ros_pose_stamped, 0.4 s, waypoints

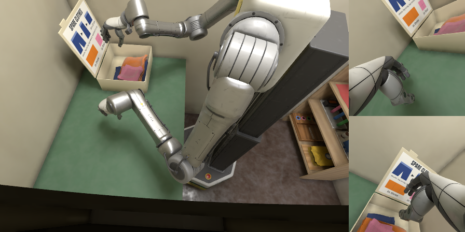R 674 -34 1080, 24 3 -97, 96 13 24, 49, tips 13 18 134, 25 83 135, 7 84 135, -11 84 131. L 538 254 900, 0 0 -100, -98 17 0, 48, tips 13 -18 134, 25 -83 135, 6 -83 135, -11 -84 131. Base. Camera 112 554 1654, 17 -47 -87, -92 -39 3
right_pose: {position: {x: 0.6738, y: -0.0341, z: 1.0796}, orientation: {x: 0.652, y: 0.748, z: 0.093, w: 0.081}}
right_gripper: {position: 0.0489}
right_thumb: {thumb_x: 0.0133, thumb_y: 0.0182, thumb_z: 0.1338}
right_index: {index_x: 0.0246, index_y: 0.0830, index_z: 0.1353}
right_middle: {middle_x: 0.0067, middle_y: 0.0836, middle_z: 0.1351}
right_ring: {ring_x: -0.0113, ring_y: 0.0837, ring_z: 0.1311}
left_pose: {position: {x: 0.5383, y: 0.2540, z: 0.9001}, orientation: {x: -0.643, y: 0.766, z: -0.002, w: 0.001}}
left_gripper: {position: 0.0483}
left_thumb: {thumb_x: 0.0133, thumb_y: -0.0184, thumb_z: 0.1341}
left_index: {index_x: 0.0250, index_y: -0.0826, index_z: 0.1354}
left_middle: {middle_x: 0.0062, middle_y: -0.0832, middle_z: 0.1352}
left_ring: {ring_x: -0.0113, ring_y: -0.0836, ring_z: 0.1310}
base: {forward: 0.0000, left: 0.0000, turn_left: 0.000}

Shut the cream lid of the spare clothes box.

right_pose: {position: {x: 0.7573, y: 0.0156, z: 1.1985}, orientation: {x: 0.636, y: 0.752, z: 0.133, w: 0.115}}
right_gripper: {position: 0.0495}
right_thumb: {thumb_x: 0.0135, thumb_y: 0.0174, thumb_z: 0.1338}
right_index: {index_x: 0.0245, index_y: 0.0832, index_z: 0.1353}
right_middle: {middle_x: 0.0067, middle_y: 0.0838, middle_z: 0.1350}
right_ring: {ring_x: -0.0113, ring_y: 0.0838, ring_z: 0.1311}
left_pose: {position: {x: 0.5383, y: 0.2543, z: 0.9000}, orientation: {x: -0.643, y: 0.766, z: -0.002, w: 0.001}}
left_gripper: {position: 0.0488}
left_thumb: {thumb_x: 0.0128, thumb_y: -0.0178, thumb_z: 0.1345}
left_index: {index_x: 0.0246, index_y: -0.0827, index_z: 0.1357}
left_middle: {middle_x: 0.0060, middle_y: -0.0838, middle_z: 0.1357}
base: {forward: -0.0001, left: -0.0001, turn_left: 0.000}
